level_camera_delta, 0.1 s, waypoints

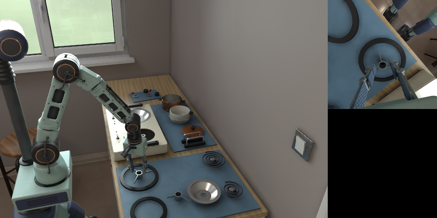R -127 942 1084, 2 99 10, -97 0 26, 48. Base. Camera 1009, 0 49 87, 100 0 0

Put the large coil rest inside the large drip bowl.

R501515501500500499500 B500499500
